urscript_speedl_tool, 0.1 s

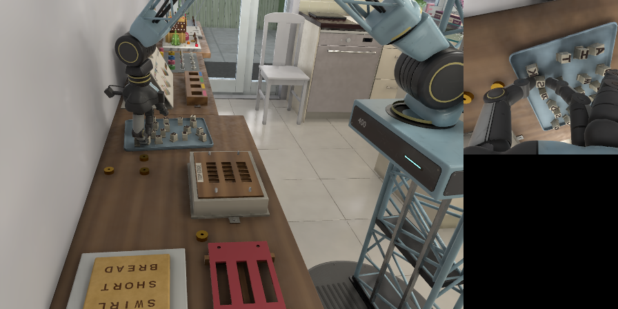R -228 509 1014, 1 99 16, 10 -16 98, 17, tips 0 -22 175, 30 121 160, 0 19 178, -30 121 160. Base. Camera 545, 3 48 87, 100 -7 0

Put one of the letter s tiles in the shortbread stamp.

speedl(in_tool([0.000, 0.000, 0.000, 0.00, 0.00, 0.00]), a=5)
rq_move(233)
set_thumb([0.000, 0.009, -0.005])
set_index([0.000, -0.030, 0.023])
set_middle([0.000, -0.022, -0.014])
set_ring([0.000, -0.030, 0.023])
set_base([0.000, 0.000, 0.00])
